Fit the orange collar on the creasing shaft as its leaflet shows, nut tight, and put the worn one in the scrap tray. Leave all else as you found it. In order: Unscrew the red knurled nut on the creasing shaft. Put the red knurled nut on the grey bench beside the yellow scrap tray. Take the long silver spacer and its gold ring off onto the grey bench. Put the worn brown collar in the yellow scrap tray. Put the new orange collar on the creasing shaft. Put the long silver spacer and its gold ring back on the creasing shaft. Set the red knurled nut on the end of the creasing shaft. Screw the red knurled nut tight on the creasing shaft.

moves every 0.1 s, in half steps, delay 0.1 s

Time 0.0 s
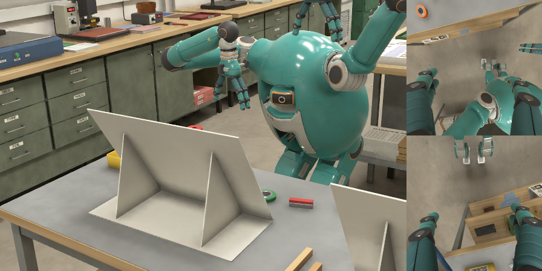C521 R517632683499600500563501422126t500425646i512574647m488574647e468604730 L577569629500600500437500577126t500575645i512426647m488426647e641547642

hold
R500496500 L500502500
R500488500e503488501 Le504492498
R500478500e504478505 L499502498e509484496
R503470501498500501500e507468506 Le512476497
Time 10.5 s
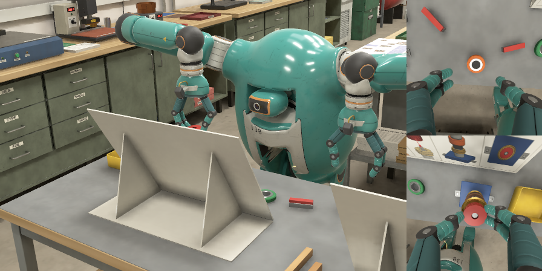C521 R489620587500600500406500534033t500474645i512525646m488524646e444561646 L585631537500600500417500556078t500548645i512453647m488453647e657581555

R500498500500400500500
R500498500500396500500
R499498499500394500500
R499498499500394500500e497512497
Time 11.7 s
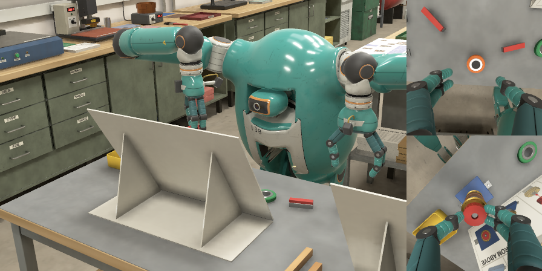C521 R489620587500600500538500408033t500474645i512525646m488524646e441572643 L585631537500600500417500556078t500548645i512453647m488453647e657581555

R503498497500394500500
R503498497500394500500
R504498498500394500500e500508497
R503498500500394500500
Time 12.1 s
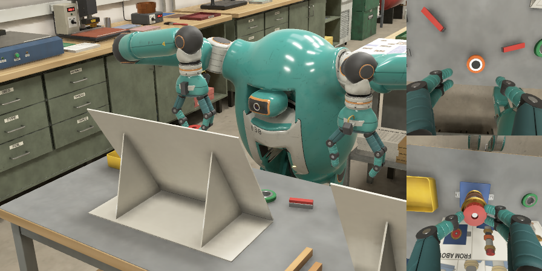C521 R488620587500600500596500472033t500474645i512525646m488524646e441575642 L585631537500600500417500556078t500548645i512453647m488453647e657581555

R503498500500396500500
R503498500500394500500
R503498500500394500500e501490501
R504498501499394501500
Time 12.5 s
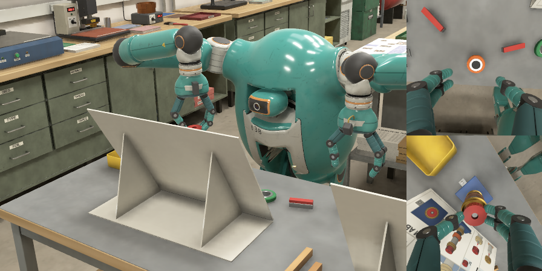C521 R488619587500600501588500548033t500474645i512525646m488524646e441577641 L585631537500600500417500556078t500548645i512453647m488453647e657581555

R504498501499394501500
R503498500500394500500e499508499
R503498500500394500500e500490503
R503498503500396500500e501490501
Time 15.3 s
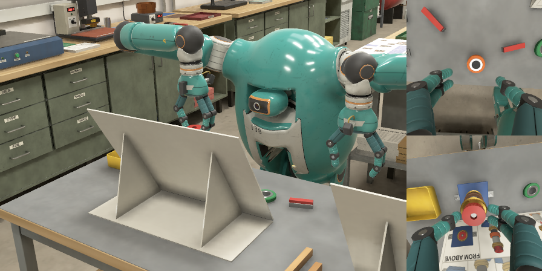C521 R489619587500600500571500430047t500467645i512532646m488532646e442567644 L585631537500600500417500556078t500548645i512453647m488453647e657581555

R500500500500610500500e504478507
R500500500500610500500
R500500500500612500500
R500500500499612499500
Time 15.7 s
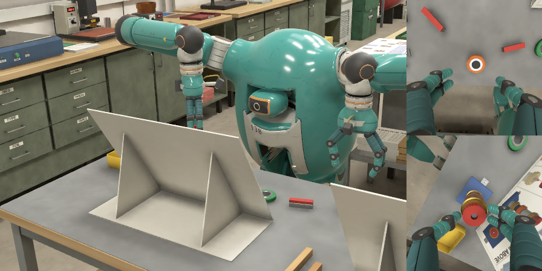C521 R489619587500600500497500400047t500467645i512532646m488532646e443562645 L585631537500600500417500556078t500548645i512453647m488453647e657581555

R500500500499612499500e505476510
R500500500500612497500
R500498500501610499500
R500500500500610500500
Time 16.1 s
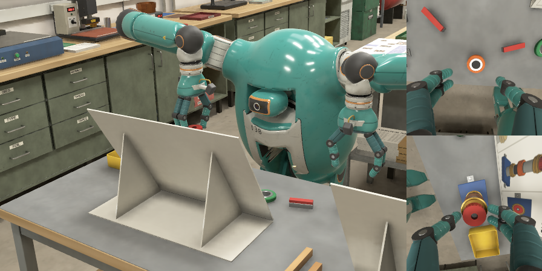C521 R489619587500600500424500435047t500467645i512532646m488532646e444558647 L585631537500600500417500556078t500548645i512453647m488453647e657581555

R500500500500612500500e510478504
R500500500500612500500
R500498500500610500500e513474504
R500500500499602499500
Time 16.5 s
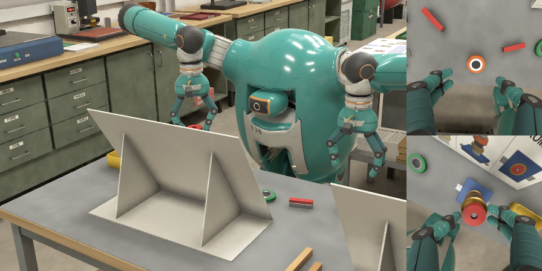C521 R489619587500600500401500514047t500467645i512532646m488532646e446554647 L585631537500600500417500556078t500548645i512453647m488453647e657581555

R500500500499564499500
R500502500500524500500
hold
hold
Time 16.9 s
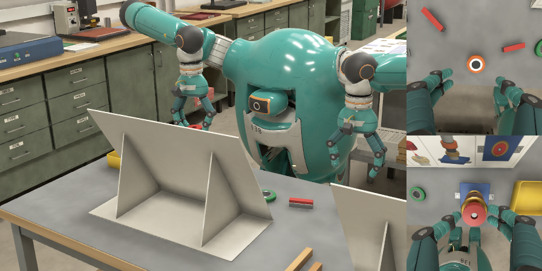C521 R489619587500600500414500551047t500467645i512532646m488532646e448551648 L585631537500600500417500556078t500548645i512453647m488453647e657581555

Rt500504500i500496500m500496500
R500500500500498500500i500495500
Rt500505500m500496500
R500500500500494500500t500505500i500495500m500496500
R500500500500482500500t500505500i500495500m500496500
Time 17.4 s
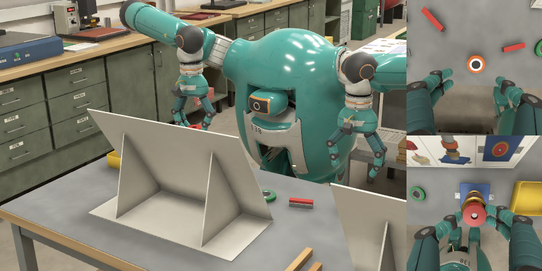C521 R489619587500600500413500550039t500472645i512527646m488528646e448551648 L585631537500600500417500556078t500548645i512453647m488453647e657581555

R499500501500464500500t500499500m500496500
R499500501500434500500t500511497i500492498m500492498
R500500500500408500500t500524491i500484495m500484495e494516495
R500500500500396500500t500531486i500479492m500480493
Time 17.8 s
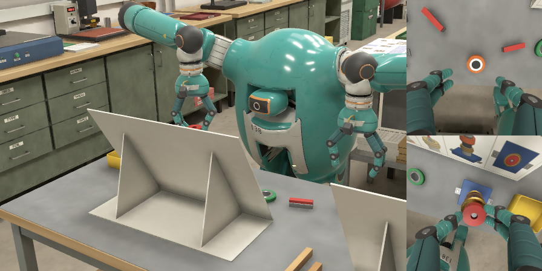C521 R489619587500600500401500515034t500473645i512524646m488525646e447553648 L585631537500600500417500556078t500548645i512453647m488453647e657581555

R500500500501394501500t500528488i500480493
R500498500499394501500t500527489e493518496
R499498499500392500500t500526490m500481494
R499498499500394500500t500525490i500481494
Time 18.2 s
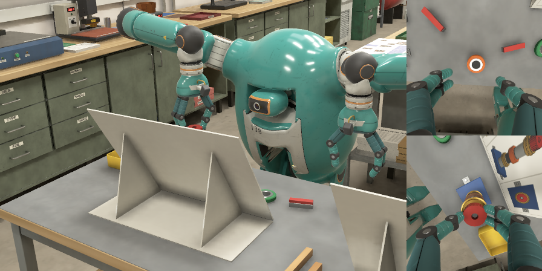C521 R489619587500600500420500440032t500475645i512524646m488525646e445557647 L585631537500600500417500556078t500548645i512453647m488453647e657581555

R499498499500394500500m500482495e496514496
R500498500499394501500
R500498500499394501500t500524491i500482494
R500498497500392500500m500483494
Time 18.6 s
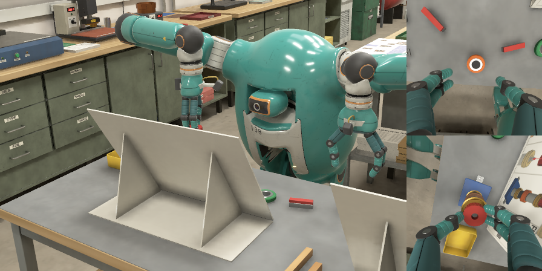C521 R489619587500600500486499401033t500475645i512524646m488525646e443561646 L585631537500600500417500556078t500548645i512453647m488453647e657581555

R500500497500394500500t500523491e496516496
R501500499500396500500t500523492i500483495m500483495
R501498499500392500500
R501498499500394500500e500510494
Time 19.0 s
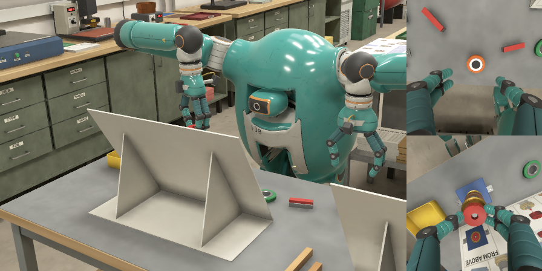C521 R489619587500600500561500421033t500474645i512524646m488525646e442565645 L585631537500600500417500556078t500548645i512453647m488453647e657581555

R501500499499394501500
R503500500499392501500
R503500500499392501500t500522492i500484495m500485495
R503500500501392501500
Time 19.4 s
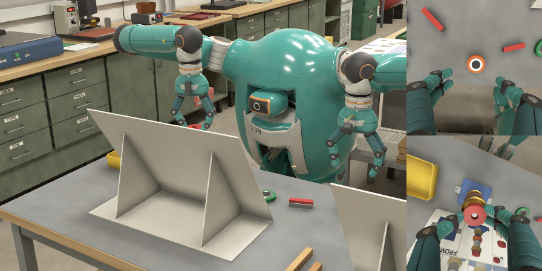C521 R489619587500600500599500489033t500474645i512524646m488524646e442569644 L585631537500600500417500556078t500548645i512453647m488453647e657581555

R503500500501394501500t500521492i500485495e500512494
R503498500500394500500
R503500500500394500500
R503500500499394501500e498512496
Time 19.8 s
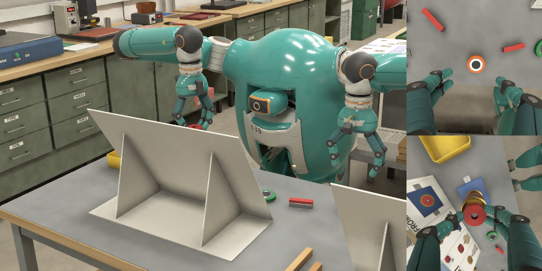C521 R489619587500600500578500563033t500474645i512524646m488524646e441572643 L585631537500600500417500556078t500548645i512453647m488453647e657581555

R501500501499392501500
R501498501500392500500
R501498501500394500500
R501500501499394501500e500510497
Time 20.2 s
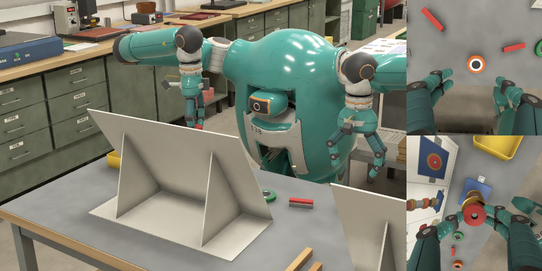C521 R489619587500600500509500600033t500474645i512524646m488524646e441576642 L585631537500600500417500556078t500548645i512453647m488453647e657581555

R501500501499400501500
R501500501500438500500
hold
hold
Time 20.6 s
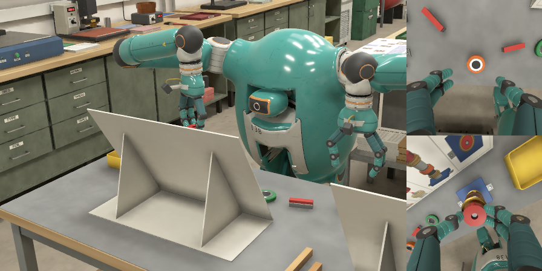C521 R489619587500600500454500589033t500474645i512524646m488524646e441578641 L585631537500600500417500556078t500548645i512453647m488453647e657581555

R501500501500500500500
Rt500517495i500488497m500488497
R501500501500502500500t500506499i500496499m500496499
R501500501500510500500t500499500i500501500m500501500
R501500501500534500500t500498500i500502500m500502500
R501500501500564500500t500497500i500503500m500503500
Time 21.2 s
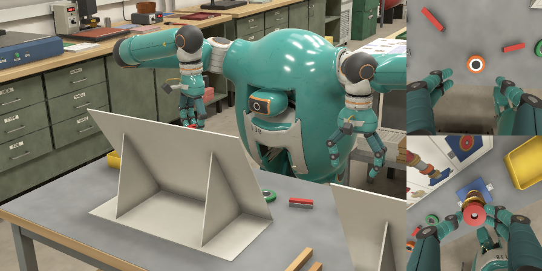C521 R489619587500600500456500590035t500473646i512525646m488525646e441578641 L585631537500600500417500556078t500548645i512453647m488453647e657581555

R500500500500590500500t500496500i500504500m500504500e500484506
R499500499500604500500t500495500i500506500m500505500
R497500500500610500500i500504500
R499500501501612499500t500499500e499484507
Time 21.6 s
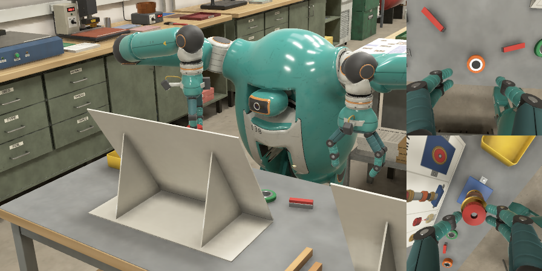C521 R489619587500600500515500599044t500468646i512529647m488529646e441576642 L585631537500600500417500556078t500548645i512453647m488453647e657581555

R500498500499612499500i500501500
R501500499499610499500m500501500
R500500500500612500500e502480507
R500500500501612499500
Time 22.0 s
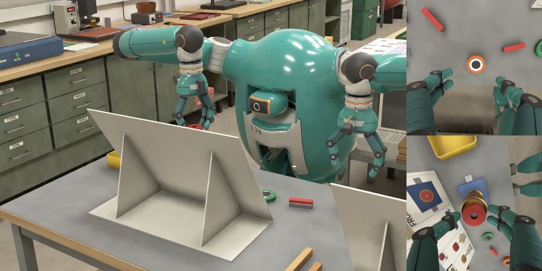C521 R489619587500600499583500555047t500467646i512532647m488531646e441573643 L585631537500600500417500556078t500548645i512453647m488453647e657581555

R500498500501612499500
R500502500501610499500
R500500500500610500500e502482507
R500500500500610500500
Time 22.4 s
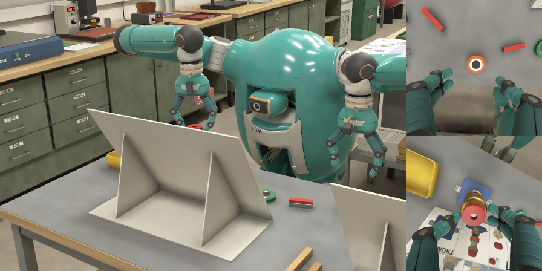C521 R489619587500600500597500475048t500467646i512532647m488532646e442569644 L585631537500600500417500556078t500548645i512453647m488453647e657581555

R500500500499610499500e504478507
R500500500500612500500
R500500500501610499500
R500500500500610497500
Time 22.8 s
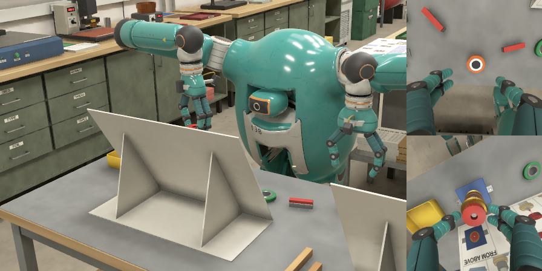C521 R489619587500600500546500411048t500467646i512532647m488532646e443565645 L585631537500600500417500556078t500548645i512453647m488453647e657581555

R500500500499610499500e505476510
R500500500500612500500
R500498500500612500500
R500500500501612499500
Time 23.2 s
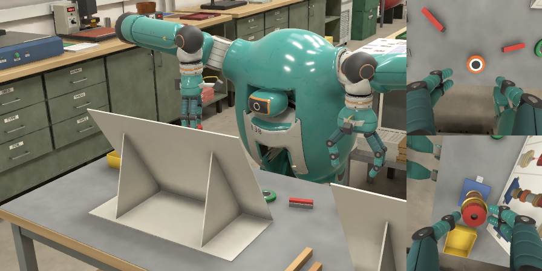C521 R489619587500600500466500406048t500467646i512532647m488532646e444560646 L585631537500600500417500556078t500548645i512453647m488453647e657581555

R500500500500612500500e506478505
R500500500500610500500
R500500500499610499500
R500502500500610497500e510480504
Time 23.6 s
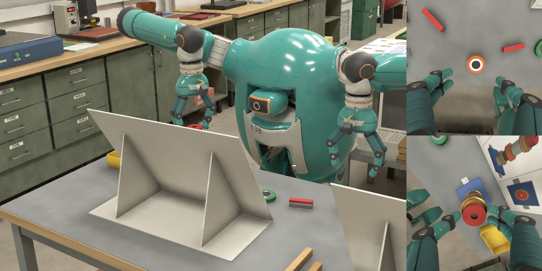C521 R489619587500600500407500462048t500467646i512532647m488532646e445556647 L585631537500600500417500556078t500548645i512453647m488453647e657581555

R499500501500612500500
R500498500500604500500
R500498500500566500500
hold
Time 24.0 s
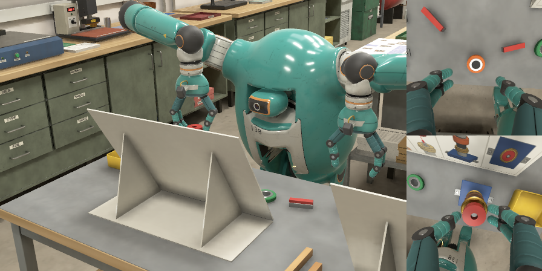C521 R489619587500600500409500541048t500467646i512532647m488532646e447552648 L585631537500600500417500556078t500548645i512453647m488453647e657581555

hold
hold
Rt500505500i500495500m500495500
hold
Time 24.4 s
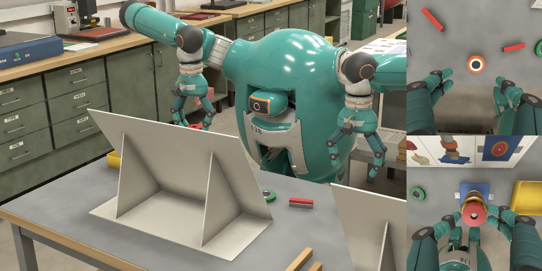C521 R489619587500600500414500550047t500467646i512532647m488532646e447552648 L585631537500600500417500556078t500548645i512453647m488453647e657581555

R500500500500498500500t500505500i500495500
R500500500500494500500t500505500i500495500m500495500
R500500500500482500500t500500499i500496500
R500500500500464500500t500509498i500494499m500494499
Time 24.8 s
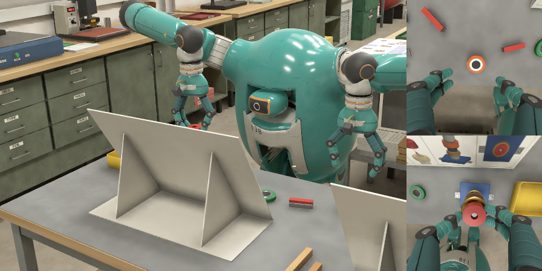C521 R489619587500600500412500547037t500472646i512526647m488526646e447552648 L585631537500600500417500556078t500548645i512453647m488453647e657581555

R500500500500436500500t500522492i500486495m500486495e496508499
R500500500500410500500t500532486i500478491m500478492
R500500500500396500500t500530487i500478492
R500498500500392500500m500478493e491518497
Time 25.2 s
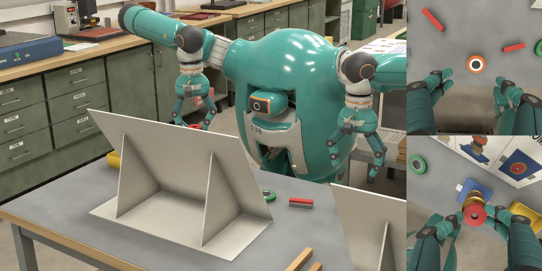C521 R489619587500600500401500486033t500474645i512524646m488525646e446556647 L585631537500600500417500556078t500548645i512453647m488453647e657581555

R499498499499394501500t500528488
R499498499499394501500t500528489i500479493m500479493
R499498499500394500500i500480493e494514497
R499498499500394500500t500527489m500480493
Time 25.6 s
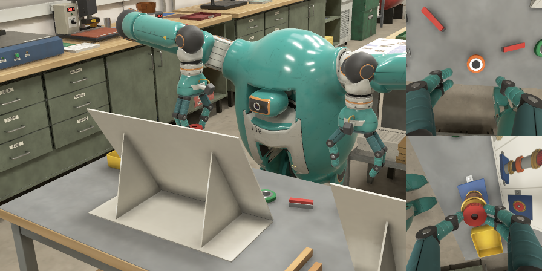C521 R489619587500600500433500426033t500474645i512524646m488525646e444559647 L585631537500600500417500556078t500548645i512453647m488453647e657581555

R500498500500394500500
R501498499500392500500
R501498499500394500500e498514493
R501498499499394501500
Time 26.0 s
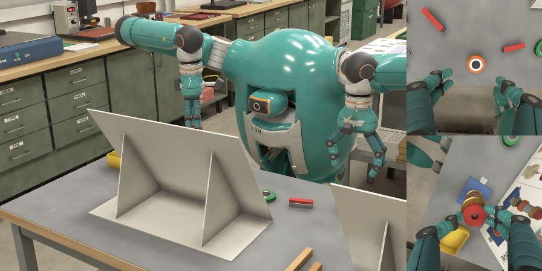C521 R489619587500600500516500401033t500474645i512524646m488525646e443563645 L585631537500600500417500556078t500548645i512453647m488453647e657581555

R501498499499394501500t500526490i500481494
R501498499500392500500
R501498499500392500500e497516494
R503500500500394500500
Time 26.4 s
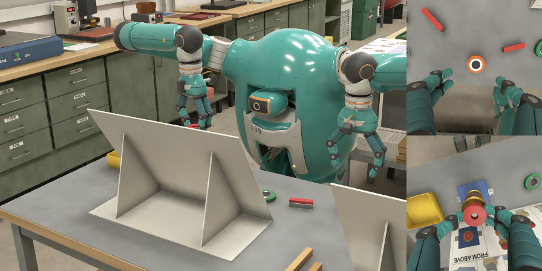C521 R489619587500600500576500435033t500474645i512524646m488524646e442567645 L585631537500600500417500556078t500548645i512453647m488453647e657581555

R503498500500394500500
R503498500500394500500e500512494
R503500500499394501500
R503498500499394501500
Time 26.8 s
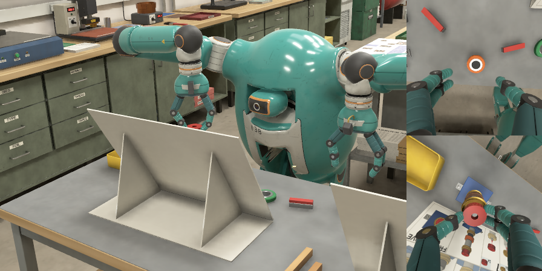C521 R489619587500600500600500508033t500474645i512524646m488524646e441570644 L585631537500600500417500556078t500548645i512453647m488453647e657581555

R501498501500394500500e500512494
R501500501501394501500
R501498501499394501500m500481494
R501498501499392501500
